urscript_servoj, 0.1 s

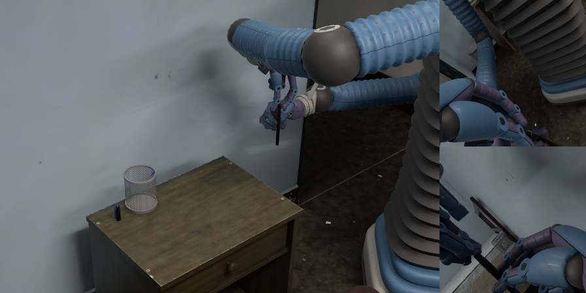R joints 0 14 -18 101 101 -28 1, 589 -10 583, 9 100 1, 100 -9 0, 6, tips 15 32 144, 25 53 142, 6 53 142, -10 36 58. L joints 86 26 -103 94 118 -71 -89, 597 -3 651, -3 4 -100, 85 53 0, 16, tips 15 -27 144, 23 -58 142, 6 -58 142, -8 -32 71. Torso joints 271. Camera 628 1658 1560, 6 -84 -54, -100 -9 2
servoj([0.0040, 0.2497, -0.3074, 1.7666, 1.7649, -0.4969, 0.0172]) # right
rq_move(242) # right
set_thumb([0.015, 0.032, 0.144]) # right
set_index([0.025, 0.053, 0.142]) # right
set_middle([0.006, 0.053, 0.142]) # right
set_ring([-0.010, 0.036, 0.058]) # right
servoj([1.5034, 0.4617, -1.8062, 1.6462, 2.0630, -1.2374, -1.5527]) # left
rq_move(221) # left
set_thumb([0.015, -0.027, 0.144]) # left
set_index([0.023, -0.058, 0.142]) # left
set_middle([0.006, -0.058, 0.142]) # left
set_ring([-0.008, -0.032, 0.071]) # left
set_torso([0.271])

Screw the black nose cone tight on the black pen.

servoj([0.0037, 0.2491, -0.3070, 1.7657, 1.7661, -0.4977, 0.0157]) # right
rq_move(255) # right
set_thumb([0.017, 0.047, 0.143]) # right
set_index([0.022, 0.043, 0.139]) # right
set_middle([0.006, 0.045, 0.138]) # right
servoj([1.5059, 0.5298, -1.8160, 1.7222, 2.0166, -1.0248, -1.2725]) # left
set_middle([0.006, -0.057, 0.142]) # left
